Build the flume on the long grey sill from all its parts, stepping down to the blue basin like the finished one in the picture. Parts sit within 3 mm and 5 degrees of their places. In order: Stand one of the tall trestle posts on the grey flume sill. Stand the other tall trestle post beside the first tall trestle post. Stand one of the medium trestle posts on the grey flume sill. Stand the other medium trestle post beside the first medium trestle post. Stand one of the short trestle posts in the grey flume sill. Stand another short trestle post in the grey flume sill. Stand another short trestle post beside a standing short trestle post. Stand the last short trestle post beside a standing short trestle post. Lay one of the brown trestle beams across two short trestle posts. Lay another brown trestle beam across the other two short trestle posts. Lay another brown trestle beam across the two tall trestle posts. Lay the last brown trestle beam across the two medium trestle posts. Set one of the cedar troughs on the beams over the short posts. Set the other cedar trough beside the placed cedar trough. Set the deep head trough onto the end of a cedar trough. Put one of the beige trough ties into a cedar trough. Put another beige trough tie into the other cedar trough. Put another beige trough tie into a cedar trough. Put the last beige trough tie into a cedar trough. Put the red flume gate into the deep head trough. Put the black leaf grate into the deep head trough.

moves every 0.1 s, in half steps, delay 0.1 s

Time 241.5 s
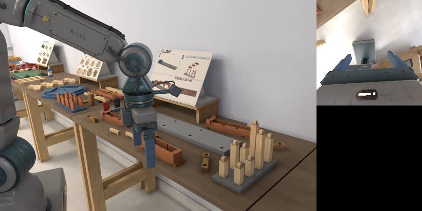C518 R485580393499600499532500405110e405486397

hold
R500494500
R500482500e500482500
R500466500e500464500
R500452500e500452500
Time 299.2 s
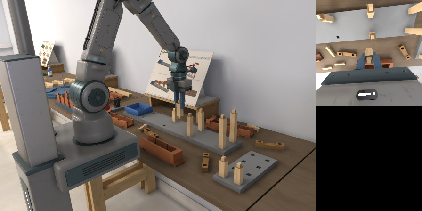C518 R514595530500600499565500424021e463472498

R437498616
R439500619
R445500622
R448502624
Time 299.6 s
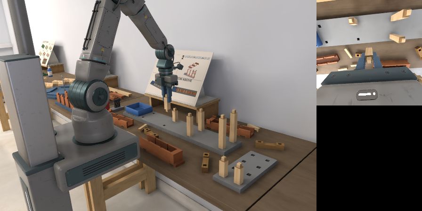C518 R502595554500600499565499424021e460475508

R454504624
R455506626
R460506627
R464508628
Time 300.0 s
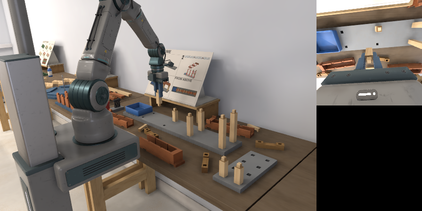C518 R494596580500600499565499424021e459482522

R467508628501500501500
R468514624
R474540603
R481570575
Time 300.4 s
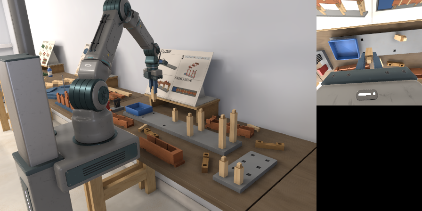C518 R487600604500600499565499424021e458493537

R491580541
R498570514
R500548500
R500530497
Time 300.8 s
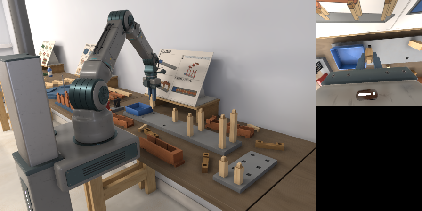C518 R486614610500600499565500424021e459502545

hold
R501504499
hold
hold
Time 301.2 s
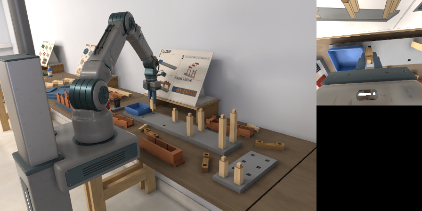C518 R486616610500600500565500424021e460503545

hold
R501502499
R503506500
R503510500500500497500
R503512500
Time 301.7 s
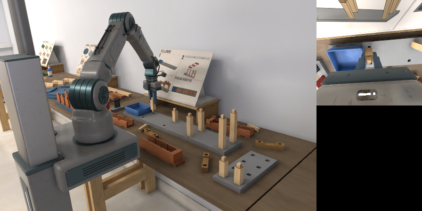C518 R487617610500600500565500424021e460504546

R501512499
R503512500
R501512501
R499512501
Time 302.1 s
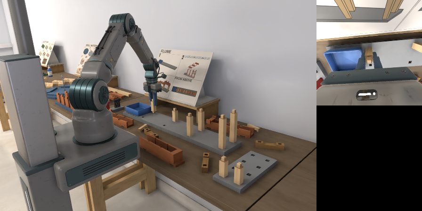C518 R487619610501600500565499424021e460505547

R499512499
R501514499
R500512500
R500512500
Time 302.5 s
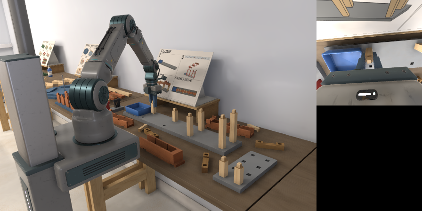C518 R487622610501600500566499424021e460506548

R500510500
hold
R500500500
hold
hold
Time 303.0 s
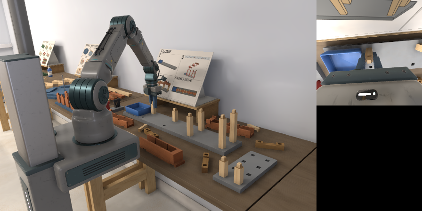C518 R487623610501600500565499424021e460507548

hold
hold
hold
R501500499500500500511
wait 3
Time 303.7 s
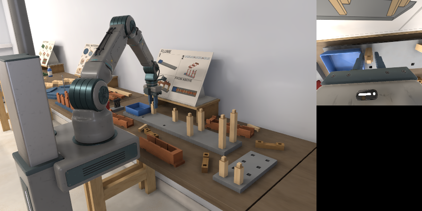C518 R487623610501600500565499424032e460507548

R500488500
R500468500
R500436500
R500404497
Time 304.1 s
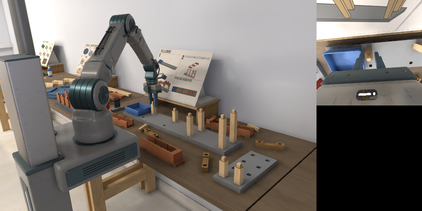C518 R487617610501600500565499424032e460503546

R509396479
R527418437
R543450400
R551472383
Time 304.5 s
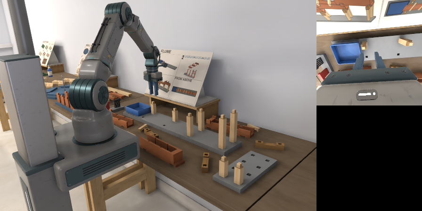C518 R491600599501600500565499424032e459491534

R552484378500500500506
R552488378
R553486377
R553486377
